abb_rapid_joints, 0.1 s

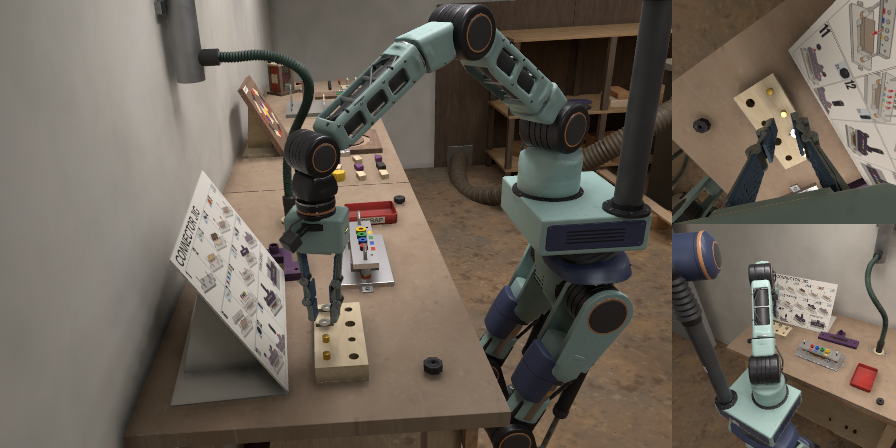R joints -33 48 1 73 -1 60 -41, 536 334 962, 0 -1 -100, 97 -26 0, 26. Torso joints 397. Base. Camera 515 1208 1503, -1 -92 -40, -100 3 -5
MoveAbsJ [-33.0,47.7,1.0,72.5,-1.2,60.3,-40.9], vmax, fine, tool0;
g_MoveTo 26.2;
Set_torso [397.1];
Set_base [0.0,0.0,0.0];

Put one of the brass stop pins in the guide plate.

MoveAbsJ [-33.0,47.6,1.2,72.9,-1.1,59.6,-40.9], vmax, fine, tool0;
Set_base [0.0,-0.1,0.0];
